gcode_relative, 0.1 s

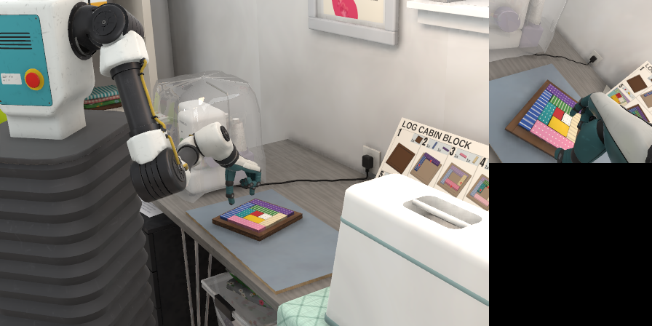R 295 -355 115, 1 0 -100, 89 -45 1, 42, tips 15 8 124, 15 85 126, 6 43 74, -10 40 66, -21 39 59. Base. Camera -1312 -894 841, 89 29 -35, 29 -95 -5

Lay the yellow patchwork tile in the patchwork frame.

G91 G1 X-8.1 Y7.6 Z13.1 A0.0 B0.0 C0.0 S41.7
